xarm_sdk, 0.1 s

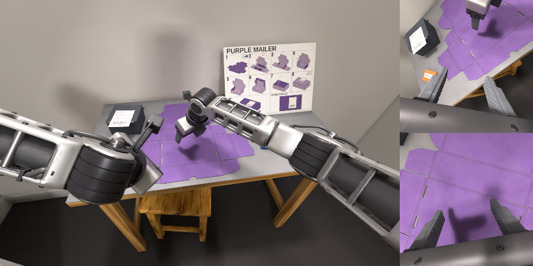R 600 -40 838, 36 21 -91, 50 -86 0, 76. L 407 76 961, 69 -4 -73, -60 -60 -53, 60. Base. Camera 122 -13 1299, 72 -11 -69, -15 -99 0
right.set_servo_cartesian([599.9, -40.1, 837.8, 179.9, -24.8, 30.3])
right.set_gripper_position(587)
left.set_servo_cartesian([406.6, 76.4, 961.3, -143.8, -25.7, -62.5])
left.set_gripper_position(466)
base.move(0.0, 0.0, 0.0)

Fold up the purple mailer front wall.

right.set_servo_cartesian([599.8, -39.8, 837.4, 179.9, -24.8, 30.3])
left.set_servo_cartesian([394.6, 67.3, 924.9, -131.4, -24.5, -80.8])
base.move(-0.2, 0.0, 0.0)
